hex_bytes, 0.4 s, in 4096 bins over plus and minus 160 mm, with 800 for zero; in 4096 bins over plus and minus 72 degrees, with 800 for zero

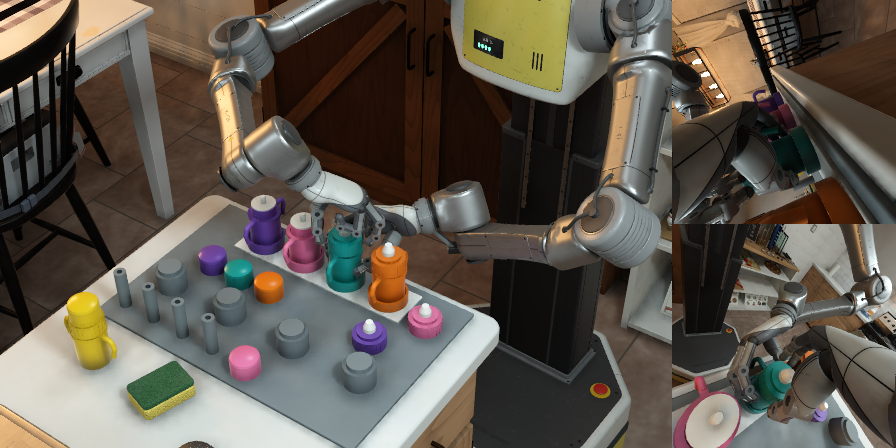R -23 1249 1508, 0 100 -1, 100 0 -2, 69, tips 12 8 134, 27 93 136, 7 93 135, -11 44 66. L -20 1312 1510, -68 32 -65, 69 0 -72, 50, tips 13 -18 134, 25 -83 135, 7 -83 135, -12 -83 131. Base. Camera 1366, -2 63 78, 100 3 0

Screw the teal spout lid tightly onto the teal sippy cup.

8088137FD7F880327B5D07FD8218007F47E38008007EC8008007F48218008057FF800800800AAF800800800800800800800800800800800800800800800
